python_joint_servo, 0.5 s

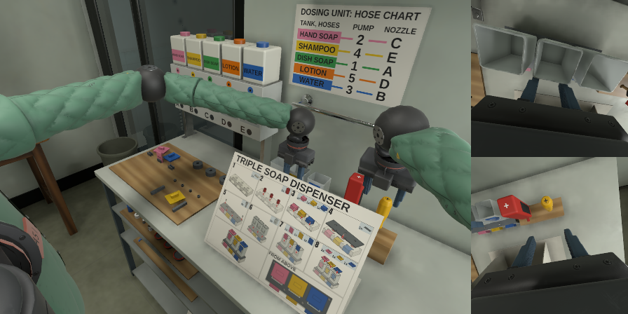R joints 92 65 -87 114 -103 80 -131, 766 -370 259, 33 1 -94, 1 -100 -1, 57. L joints 91 16 -99 82 91 -81 67, 847 -87 128, 1 0 -100, 0 -100 0, 39. Torso joints 613. Base. Camera 163 -458 669, 62 58 -52, 68 -73 0
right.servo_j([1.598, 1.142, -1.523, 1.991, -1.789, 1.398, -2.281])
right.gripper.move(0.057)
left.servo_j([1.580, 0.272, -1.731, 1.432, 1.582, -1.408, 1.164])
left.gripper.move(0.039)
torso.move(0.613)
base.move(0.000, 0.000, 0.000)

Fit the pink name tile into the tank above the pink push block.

left.servo_j([1.600, 0.277, -1.741, 1.450, 1.598, -1.407, 1.174])
left.gripper.move(0.050)
